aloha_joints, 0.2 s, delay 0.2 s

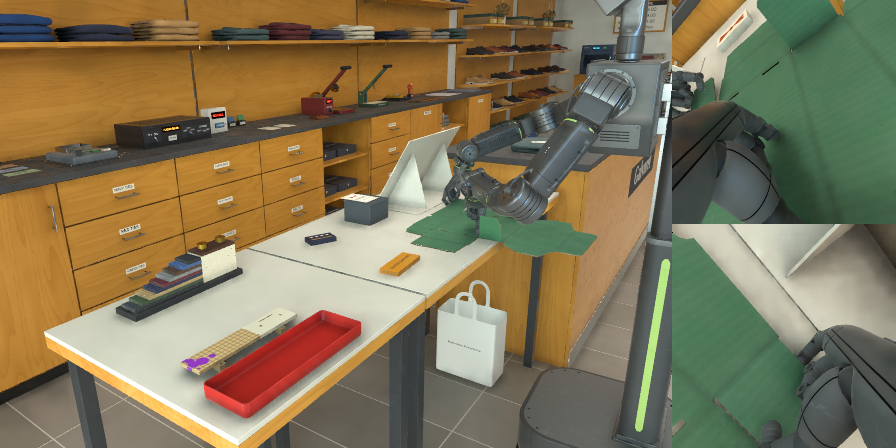R joints 63 29 -88 63 65 -59 36, 575 -184 815, -40 -4 -92, 91 7 -40, 30, tips 13 11 91, 12 72 93, 5 36 63, -8 34 56, -18 33 50. L joints 26 28 -53 98 55 -59 -32, 419 27 810, 1 1 -100, -22 97 1, 63, tips 13 12 102, 13 -90 103, 5 -37 62, -8 -34 56, -18 -33 50. Torso joints 789. Base. Camera -146 1663 1372, 54 -78 -31, -83 -56 -3
[0.445, 0.496, -0.933, 1.713, 0.957, -1.033, -0.555, 0.79, 0.013, 0.012, 0.102, 0.013, -0.090, 0.103, 0.005, -0.037, 0.062, -0.008, -0.034, 0.056, -0.018, -0.033, 0.050, 1.104, 0.513, -1.533, 1.107, 1.130, -1.028, 0.622, 0.37, 0.013, 0.011, 0.091, 0.012, 0.072, 0.093, 0.005, 0.036, 0.063, -0.008, 0.034, 0.056, -0.018, 0.033, 0.050, 0.789, 0.000, 0.000, 0.000]

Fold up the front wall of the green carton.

[0.442, 0.487, -0.943, 1.685, 0.949, -1.026, -0.567, 0.60, 0.011, 0.006, 0.103, 0.015, -0.088, 0.103, 0.005, -0.036, 0.062, -0.008, -0.034, 0.056, -0.018, -0.033, 0.050, 1.128, 0.563, -1.527, 1.244, 1.116, -1.087, 0.685, 0.21, 0.013, 0.011, 0.091, 0.014, 0.064, 0.089, 0.004, 0.036, 0.063, -0.008, 0.034, 0.056, -0.018, 0.033, 0.051, 0.788, 0.000, 0.000, 0.000]
